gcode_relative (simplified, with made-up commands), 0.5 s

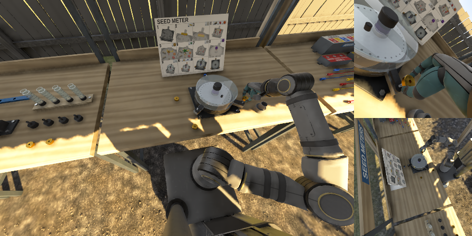R 330 -250 84, 3 0 -100, 100 -8 3, 12, tips 13 22 104, 13 55 105, 5 38 52. Base. Head -10 58. Camera 7 146 519, 52 -9 -85, -17 -98 0

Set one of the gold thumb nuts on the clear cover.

G91 G1 X0.2 Y-0.6 Z-10.3 A0.0 B-0.3 C0.0 S0.0
